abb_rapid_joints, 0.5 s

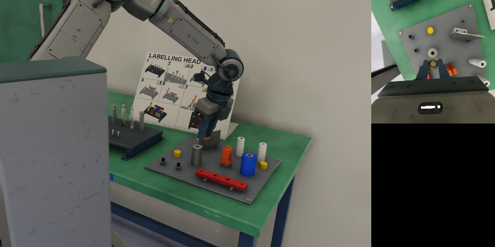R joints 63 38 -39 98 44 63 51, 110 -520 113, 27 3 -96, 13 -99 1, 25. Torso joints 532. Base. Camera -563 118 497, 72 -60 -36, -62 -78 5
MoveAbsJ [63.2,38.1,-39.3,98.2,44.3,63.1,50.6], vmax, fine, tool0;
g_MoveTo 25.0;
Set_torso [532.1];
Set_base [0.0,0.0,0.0];

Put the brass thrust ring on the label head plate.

MoveAbsJ [59.9,35.4,-31.5,87.1,26.9,77.5,23.6], vmax, fine, tool0;
g_MoveTo 0.1;
Set_base [0.1,0.0,0.0];
